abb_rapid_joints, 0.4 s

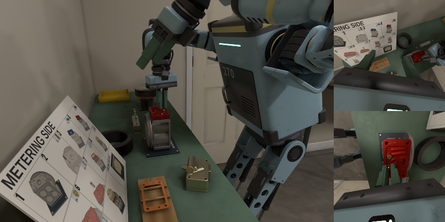R joints 121 13 -104 103 -79 76 -15, 403 4 1010, 0 1 -100, 98 22 0, 10. L joints 136 72 -93 120 -82 68 19, 472 275 1217, 55 -35 -76, -54 -84 0, 75. Torso joints 476. Base. Camera 535 779 1276, -18 -92 -35, -98 20 -3
T_ROB_R: MoveAbsJ [120.6,12.7,-104.4,103.1,-79.3,75.7,-15.3], vmax, fine, tool0;
T_ROB_R: g_MoveTo 9.7;
T_ROB_L: MoveAbsJ [135.8,71.6,-92.6,120.4,-82.3,68.0,19.3], vmax, fine, tool0;
T_ROB_L: g_MoveTo 74.6;
Set_torso [475.5];
Set_base [0.0,0.0,0.0];

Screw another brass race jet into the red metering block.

T_ROB_R: MoveAbsJ [123.9,11.5,-107.9,103.1,-76.3,72.6,36.3], vmax, fine, tool0;
T_ROB_R: g_MoveTo 0.0;
T_ROB_L: MoveAbsJ [135.8,71.7,-92.6,120.5,-82.4,67.9,19.4], vmax, fine, tool0;
Set_base [0.0,-0.1,0.0];
